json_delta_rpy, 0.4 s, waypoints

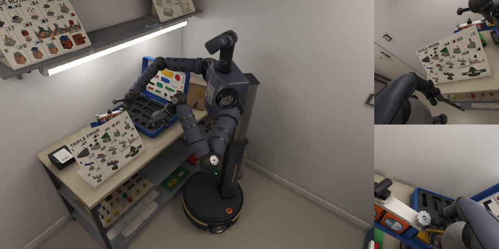R 638 -278 183, 3 -11 -99, 27 -96 12, 0, tips 15 39 124, 24 53 125, 6 54 125, -10 43 56, -22 42 51. L 437 202 389, -1 0 -100, -94 34 1, 21, tips 15 -29 125, 24 -65 125, 7 -65 125, -10 -41 66, -21 -39 60. Base. Camera 496 1145 1192, -16 -75 -64, -98 19 2

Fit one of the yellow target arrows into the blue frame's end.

{"right": {"position": {"x": 1.3, "y": -2.4, "z": 0.6}, "rotation": {"roll": 0.0, "pitch": 0.1, "yaw": 1.8}, "thumb": {"thumb_x": 2.0, "thumb_y": 13.3, "thumb_z": -4.4}, "index": {"index_x": -1.8, "index_y": -7.5, "index_z": -3.0}, "middle": {"middle_x": -0.6, "middle_y": -6.2, "middle_z": -2.9}, "ring": {"ring_x": -0.5, "ring_y": -0.5, "ring_z": 0.4}, "little": {"little_x": 0.4, "little_y": 0.0, "little_z": 0.0}}, "left": {"position": {"x": -0.3, "y": 0.0, "z": -0.1}, "thumb": {"thumb_x": -0.1, "thumb_y": 0.5, "thumb_z": 0.2}, "index": {"index_x": 0.1, "index_y": -0.4, "index_z": 0.4}, "middle": {"middle_x": 0.0, "middle_y": 0.1, "middle_z": -0.1}, "little": {"little_x": -0.6, "little_y": -0.1, "little_z": -0.5}}}
